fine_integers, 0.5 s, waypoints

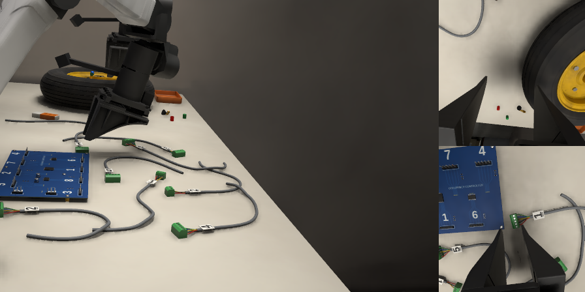R 304 -38 845, -28 3 -96, 4 100 2, 30. L 397 297 923, -2 6 -100, 10 99 5, 75. Camera 147 -1072 1109, 37 89 -25, 93 -36 11
30361,-3785,84533,-528,-28542,-388,3009,39726,29709,92326,-1531,-31180,-873,7500

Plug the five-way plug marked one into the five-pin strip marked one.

29542,-3380,82496,262,-28392,-419,2509,39727,29706,92326,-1532,-31180,-873,7500
